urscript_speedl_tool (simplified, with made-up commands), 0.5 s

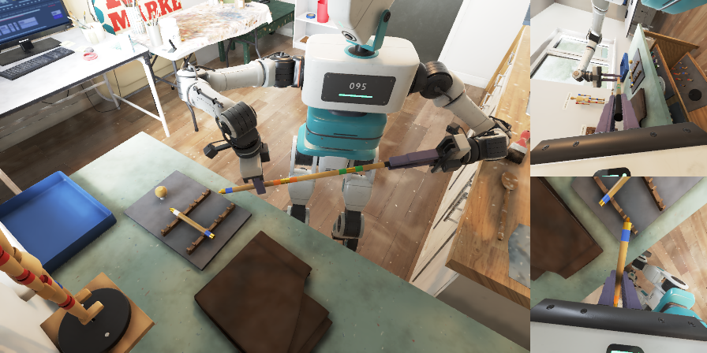R -19 613 539, 15 98 14, -10 -13 99, 14. L 341 551 566, -99 15 -7, 11 94 33, 14. Base. Camera 1612, -1 73 69, 100 1 0

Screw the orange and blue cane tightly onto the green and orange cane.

right: speedl(in_tool([0.000, 0.001, 0.000, -0.02, 0.01, 0.00]), a=5)
right: rq_move(176)
left: speedl(in_tool([0.001, 0.000, -0.001, 0.00, 0.00, 0.22]), a=5)
left: rq_move(255)
set_base([0.000, 0.000, 0.000])
